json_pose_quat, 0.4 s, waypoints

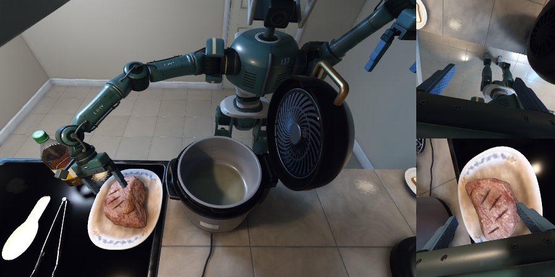R 536 -568 1052, 36 38 -86, 0 -92 -40, 110. L 386 229 1436, 0 0 -100, 0 -100 0, 110. Camera 855 -252 1684, -65 3 -76, 0 100 3
{"right": {"position": [0.536, -0.568, 1.052], "rotation": [0.202, -0.963, 0.036, -0.177], "gripper": 0.110}, "left": {"position": [0.386, 0.229, 1.436], "rotation": [0.000, -1.000, 0.000, 0.000], "gripper": 0.110}}

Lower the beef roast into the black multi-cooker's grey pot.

{"right": {"position": [0.542, -0.571, 1.009], "rotation": [0.236, -0.939, 0.062, -0.243]}}
